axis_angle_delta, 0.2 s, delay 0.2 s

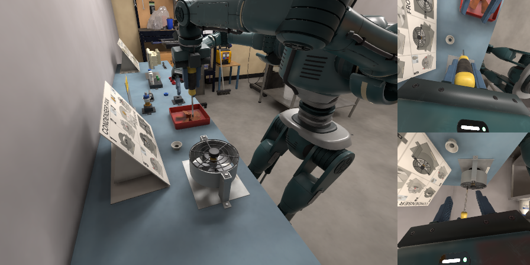R 447 -227 219, 16 81 -56, -96 0 -28, 55. L 459 -100 299, -5 -17 -98, -100 0 5, 29. Base. Camera 623 483 508, -26 -79 -56, -95 31 0

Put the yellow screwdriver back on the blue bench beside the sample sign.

right position: 0.8 1.9 0.4; rotation: 0.71 0.59 -0.38 23.2
left position: 0.9 -2.5 -4.3; rotation: -0.06 0.22 0.97 47.6; gripper: 0.0
base: 0.0 0.0 0.0
